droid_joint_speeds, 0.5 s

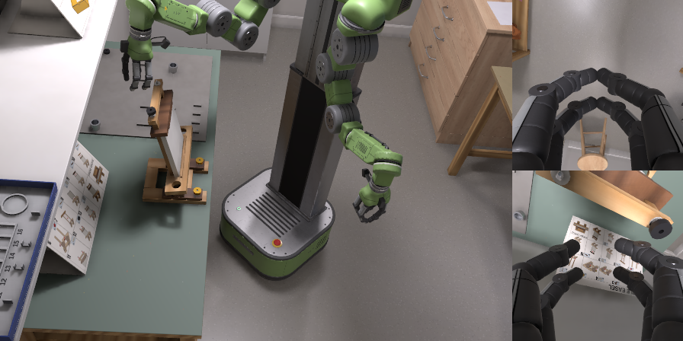R joints -2 36 82 10 113 158 41, 625 -174 458, 20 3 -98, 29 95 9, 37, tips 18 -26 147, 18 26 147, -18 26 147, -18 -26 147. L joints 63 -28 64 78 115 154 24, 240 502 150, 0 0 -100, -88 47 0, 0, tips 19 5 146, 18 -8 146, -18 -7 146, -18 6 146. Torso joints 783. Base. Camera 1347 919 1579, -51 -41 -76, -71 70 10

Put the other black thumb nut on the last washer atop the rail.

[0.24, -1.13, 0.25, 0.92, 0.09, -0.37, 0.25, 0.71, 0.000, 0.000, 0.000, 0.000, 0.000, 0.000, 0.000, 0.000, 0.000, 0.000, 0.000, 0.000, 0.00, 0.00, 0.00, 0.00, 0.00, 0.00, 0.00, 1.00, 0.000, 0.000, 0.000, 0.000, 0.000, 0.000, 0.000, 0.000, 0.000, 0.000, 0.000, 0.000, 0.000, 0.000, 0.000, 0.000]
